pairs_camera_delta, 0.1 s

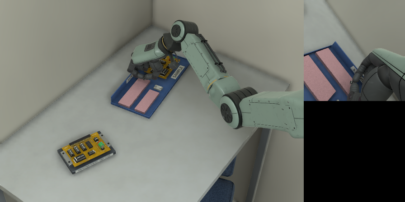R -27 -82 1746, -2 63 78, -98 -19 12, 0, tips 22 44 128, 25 67 131, 8 52 81, -13 49 72. Base. Camera 1193, 1 -72 -69

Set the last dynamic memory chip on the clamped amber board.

position x=+3 y=+2 z=-8 rotation rx=+0.9 ry=+6.1 rz=+6.7 thumb thumb_x=+0 thumb_y=+3 thumb_z=-2 index index_x=+0 index_y=-3 index_z=-2 middle middle_x=+0 middle_y=+0 middle_z=+0 ring ring_x=+0 ring_y=+0 ring_z=+0
